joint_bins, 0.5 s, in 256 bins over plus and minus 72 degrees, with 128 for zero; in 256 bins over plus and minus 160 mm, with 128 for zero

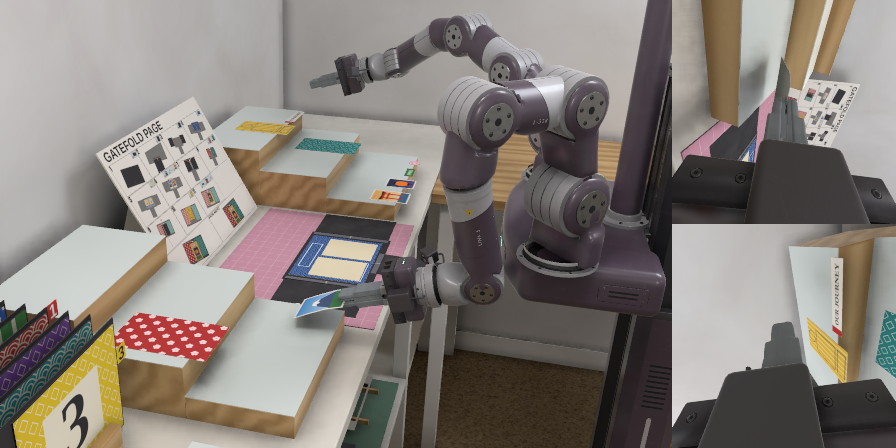R joints 42 57 2 63 -81 -40 154, 672 -548 233, 95 0 -31, -31 1 -95, 0. L joints 41 10 67 119 -39 -86 79, 389 289 94, 96 1 -29, 29 -1 96, 0. Torso joints 700. Base. Camera 161 1339 713, 21 -89 -41, -97 -24 2

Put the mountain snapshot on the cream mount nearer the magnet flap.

128 128 128 128 128 128 128 0 74 115 97 140 180 170 146 0 128 128 128 128
